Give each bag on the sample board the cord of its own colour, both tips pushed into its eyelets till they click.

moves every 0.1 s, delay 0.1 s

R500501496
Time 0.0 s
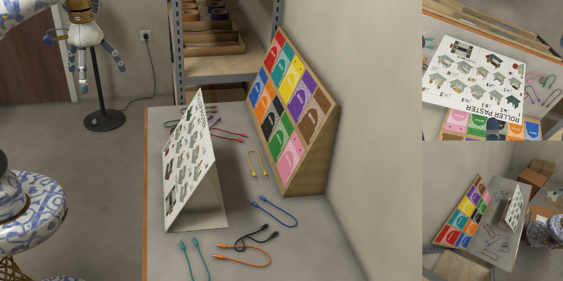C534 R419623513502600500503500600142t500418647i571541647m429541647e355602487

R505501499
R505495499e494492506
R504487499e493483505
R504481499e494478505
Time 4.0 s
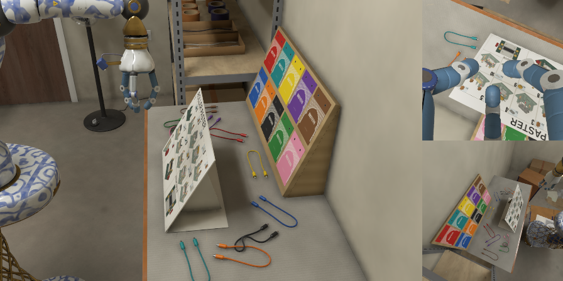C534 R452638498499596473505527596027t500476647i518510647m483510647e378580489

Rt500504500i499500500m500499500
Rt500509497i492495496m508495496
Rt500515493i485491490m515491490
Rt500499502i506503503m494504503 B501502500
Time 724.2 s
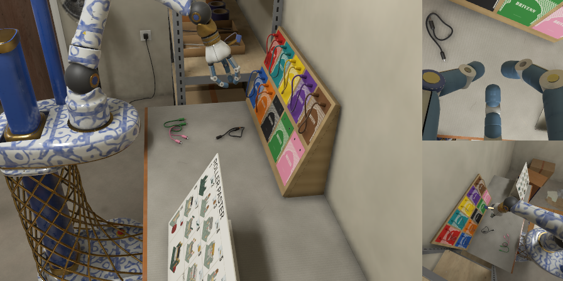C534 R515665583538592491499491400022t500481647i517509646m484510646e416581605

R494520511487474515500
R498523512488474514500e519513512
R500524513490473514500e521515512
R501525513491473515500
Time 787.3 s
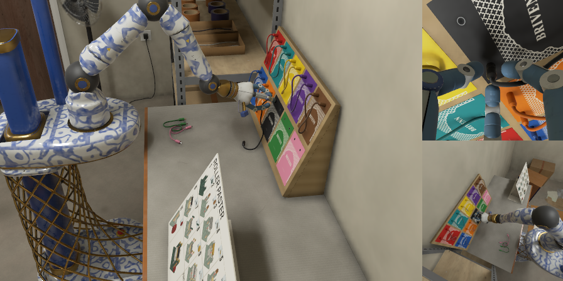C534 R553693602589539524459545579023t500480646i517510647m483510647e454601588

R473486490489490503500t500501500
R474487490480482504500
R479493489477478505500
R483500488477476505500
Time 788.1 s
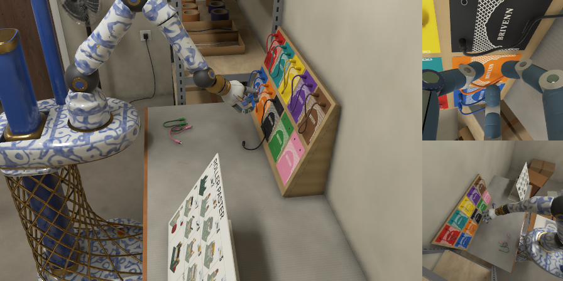C534 R536693592566563541427568512022t500481646i517510647m483510647e444589577

R494521483484471501500
R494521483485470501500
R494521484487470500500
R494521484489470499500
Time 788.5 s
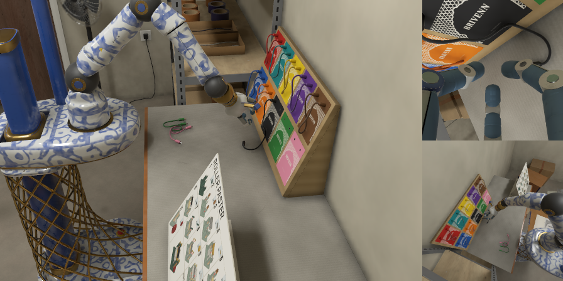C534 R533702585545575549433565463022t500481646i517510647m483510647e451595573

R495521486490469498500
R496522489491468498500
R498523495493468498500
R500524501495469498500
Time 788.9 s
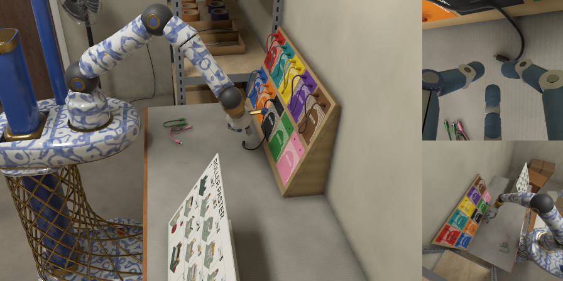C534 R530712580522581554463558428022t500481646i517510647m483510647e460605569

R500520504497475498500
R501515504499481498500
R500508502500490499500
hold
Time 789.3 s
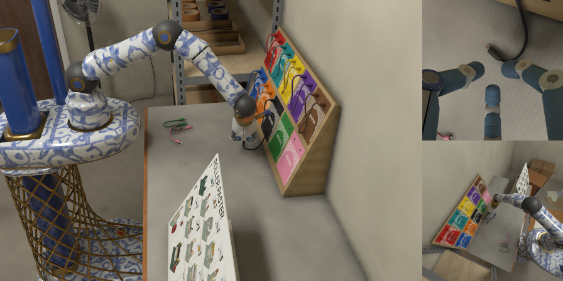C534 R530720581505583556492556417022t500481646i517510647m483510647e467617568

hold
hold
hold
R502510507506501499500
R502521514512503498500
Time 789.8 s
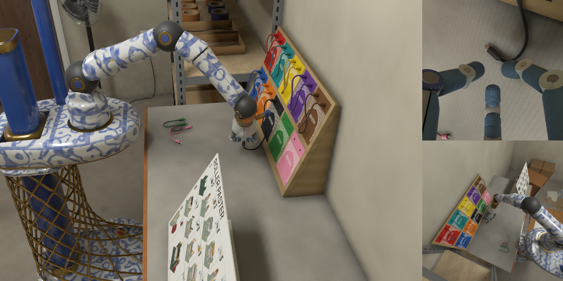C534 R530721581505583556492556417022t500481646i517510647m483510647e467618568

R502525515514504498500
R502523514512503498500
R501518511508502498500
R500513507
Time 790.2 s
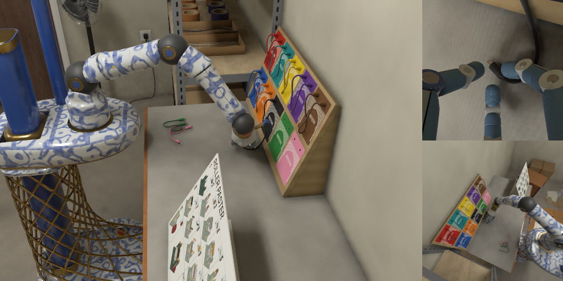C534 R531730588509572569491570429022t500481646i517510647m483510647e471628562

R500507503
hold
Ri500503501
Ri500504501
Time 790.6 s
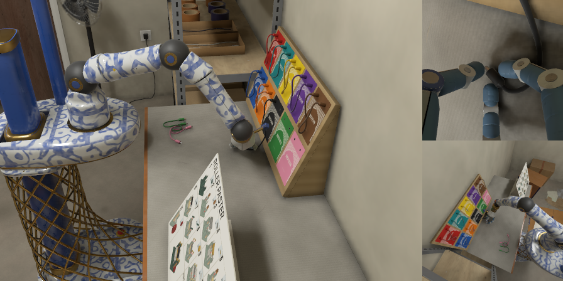C534 R531733589510569571491572431020t500481646i516507646m484507646e471630561

Rt500505500i489496500m511496500
Ri486495497m514495497
Ri488496497m512496497
Ri492501498m508501498
Ri493503498m507503498
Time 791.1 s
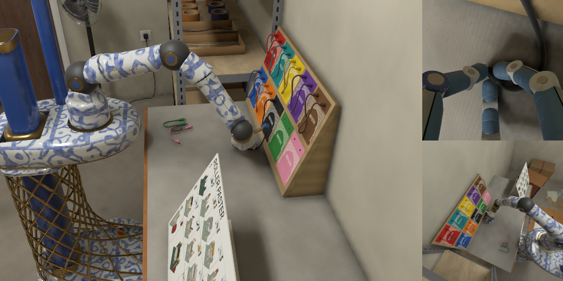C534 R531733590510569571491572431009t500486646i511503647m489503647e472631561

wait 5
R500498500
R500494500
R500489500
R500487500
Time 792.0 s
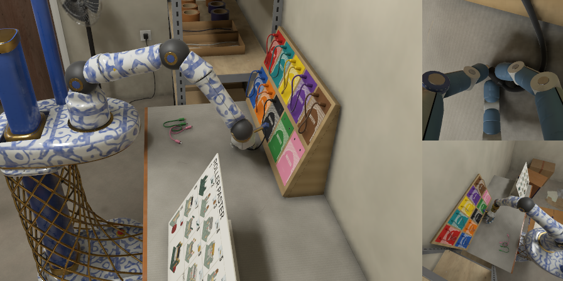C534 R532732590510569571491572431010t500486646i511506647m489506647e471630561

R500486500
R500486500
R500492500
R500497500
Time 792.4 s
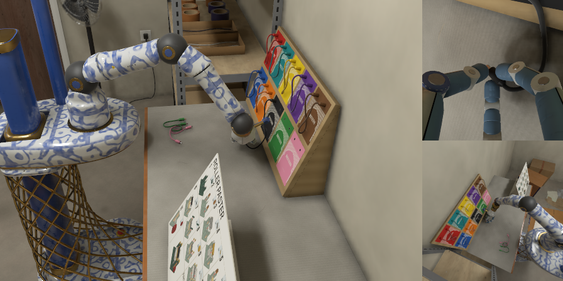C534 R531726590510569571491572431010t500486646i511506647m489506647e470625562

hold
hold
R501495498503507505500
R503489495506515510500
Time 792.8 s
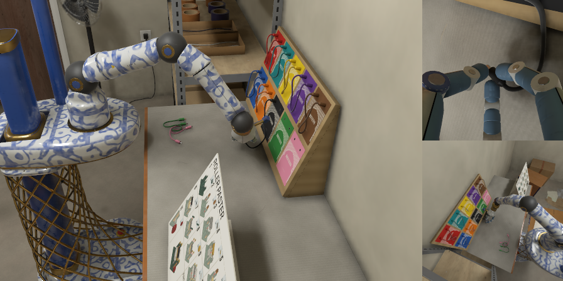C534 R532725590511569572489572432010t500486646i511506647m489506647e470625562

R505485493508521513500
R506482493510524516500
R506481493511525517500
R506482493512524517500
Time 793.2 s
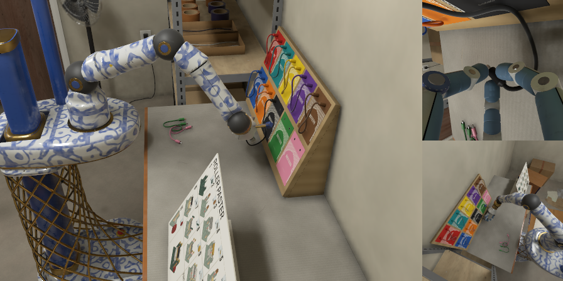C534 R534718587520563575453573452010t500486646i511506647m489506647e468621559

R506482492513523518500
R506482493514523518500
R506481495515522518500
R506481496516521518500
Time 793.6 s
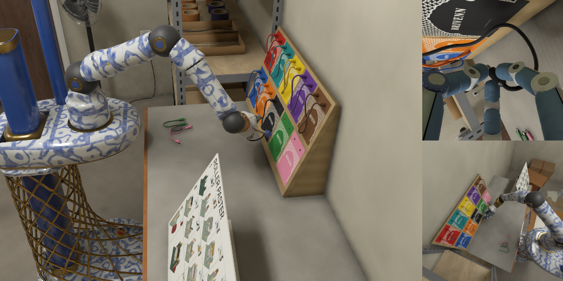C534 R537710584532555578422562489010t500486646i511506647m489506647e465617557

R507481497517521518500
R508481499518520518500
R507481500519519518500
R508481500519518518500
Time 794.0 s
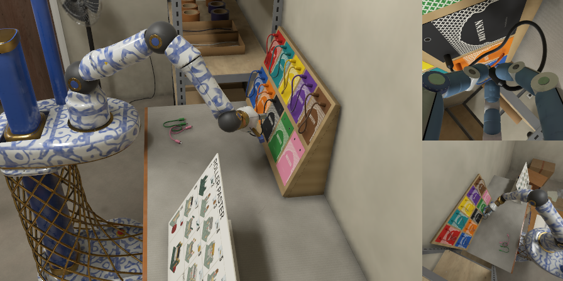C534 R541701583542544579411534529010t500486646i511506647m489506647e463614555

R508481501520517519500
R508482501520517518500
R513486502518514516500
R517491502516511513500
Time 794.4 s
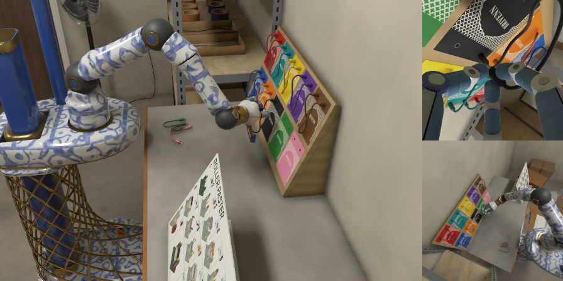C534 R545692583552534578418496557010t500486646i511506647m489506647e461611554

R519498502509506507500
R516503502503502502500
R509503502
hold
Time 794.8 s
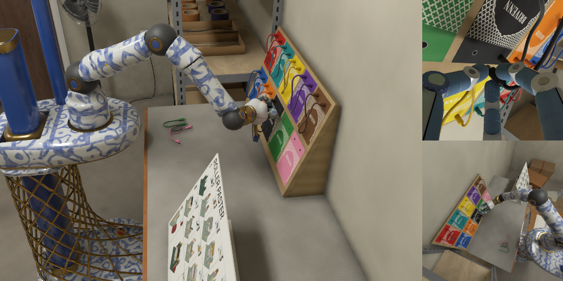C534 R552692584555530578423481561010t500486646i511506647m489506647e463615553

hold
hold
hold
hold
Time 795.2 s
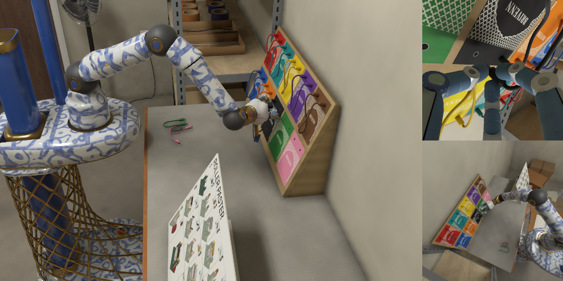C534 R553692584555530578423482561010t500486646i511506647m489506647e463615553

hold
hold
hold
hold
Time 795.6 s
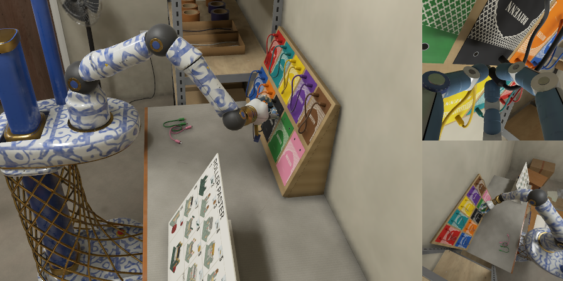C534 R553692584555530578423482561010t500486646i511506647m489506647e463615553

hold
hold
hold
hold
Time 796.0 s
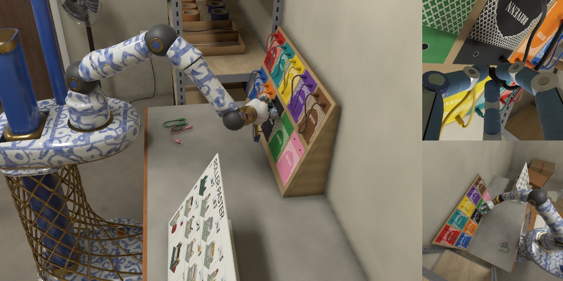C534 R553692584555530578423482561010t500486646i511506647m489506647e463615553

hold
R503502498
R506504496
R507504496
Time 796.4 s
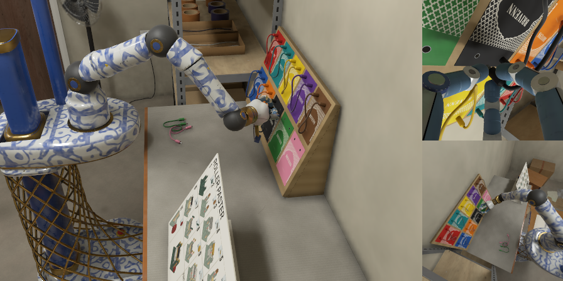C534 R554692584555530578423482561010t500486646i511506647m489506647e464616553

R506504498
hold
hold
hold
